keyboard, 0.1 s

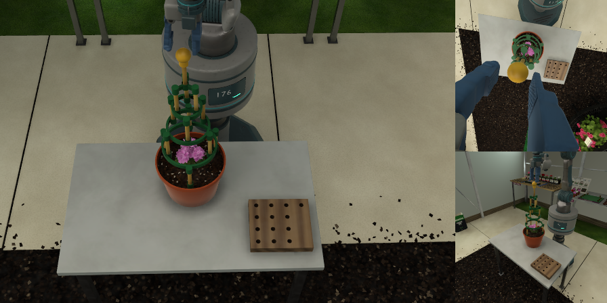R -69 997 1025, 0 100 0, 99 0 -11, 52. Base. Camera 1657, 1 82 58, 100 -2 0

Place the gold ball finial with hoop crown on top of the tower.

> d1 r9 w13
